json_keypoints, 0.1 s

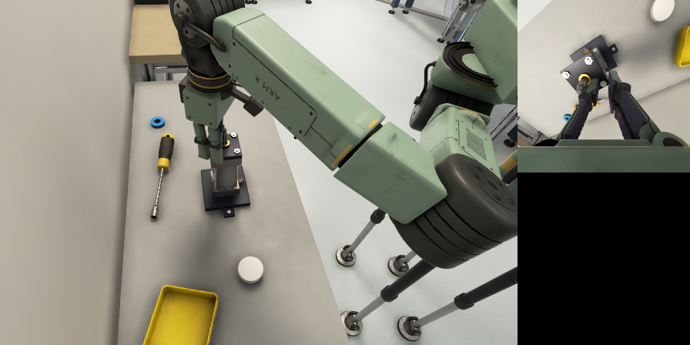R 666 132 164, 0 0 -100, 22 98 0, 15. Base. Camera 575 513 584, 1 -63 -78, -99 -11 8
{"arm": {"points": [665.9, 132.7, 284.2, 662.6, 114.9, 164.3, 670.3, 149.5, 164.2]}, "base": [0.0, 0.0, 0.000]}

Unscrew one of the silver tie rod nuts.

{"arm": {"points": [665.5, 132.0, 284.2, 664.6, 118.3, 164.2, 667.5, 144.7, 164.1]}, "base": [-0.1, 0.0, 0.000]}
